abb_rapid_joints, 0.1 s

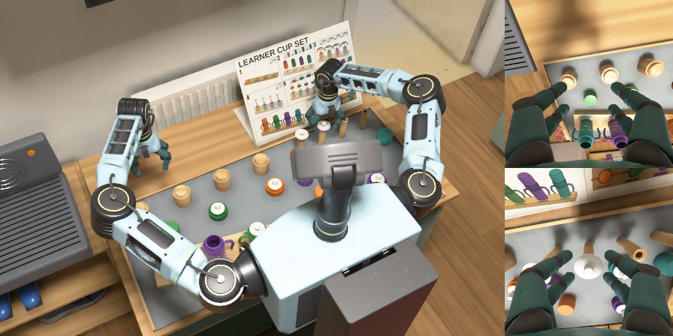R joints 100 46 -121 75 -76 69 -56, 552 -321 112, 0 0 -100, -17 -99 0, 43, tips 19 -30 131, 19 29 131, -19 30 131, -19 -30 131. L joints 103 35 -108 70 -76 84 -69, 581 237 212, 0 0 -100, -18 -98 0, 60, tips 19 38 131, 19 -38 131, -19 -38 131, -19 38 131. Torso joints 624. Base. Camera -357 349 1403, 54 -24 -81, -45 -89 -3
T_ROB_R: MoveAbsJ [100.4,45.7,-121.4,75.0,-76.1,69.3,-55.6], vmax, fine, tool0;
T_ROB_R: g_MoveTo 43.3;
T_ROB_R: Set_thumb [19.0,-30.0,130.7];
T_ROB_R: Set_index [18.6,29.5,130.9];
T_ROB_R: Set_middle [-18.6,29.8,130.7];
T_ROB_R: Set_ring [-18.6,-29.9,131.1];
T_ROB_L: MoveAbsJ [103.3,35.4,-108.2,69.5,-76.4,84.1,-68.6], vmax, fine, tool0;
T_ROB_L: g_MoveTo 60.3;
T_ROB_L: Set_thumb [19.1,38.3,131.3];
T_ROB_L: Set_index [18.6,-38.2,131.4];
T_ROB_L: Set_middle [-18.6,-37.8,130.6];
T_ROB_L: Set_ring [-18.6,38.0,130.7];
Set_torso [623.6];
Set_base [0.0,0.0,0.0];

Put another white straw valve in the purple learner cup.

T_ROB_R: MoveAbsJ [100.5,45.7,-121.3,75.0,-76.1,69.2,-55.5], vmax, fine, tool0;
T_ROB_R: g_MoveTo 36.7;
T_ROB_R: Set_thumb [19.0,-25.0,130.7];
T_ROB_R: Set_index [18.6,23.5,130.9];
T_ROB_R: Set_middle [-18.6,24.8,130.7];
T_ROB_R: Set_ring [-18.6,-23.9,131.2];
T_ROB_L: g_MoveTo 60.1;
T_ROB_L: Set_thumb [19.0,38.2,131.3];
T_ROB_L: Set_index [18.6,-38.1,131.5];
T_ROB_L: Set_middle [-18.6,-38.9,130.6];
T_ROB_L: Set_ring [-18.6,39.1,130.7];
Set_base [0.0,-0.2,0.0];
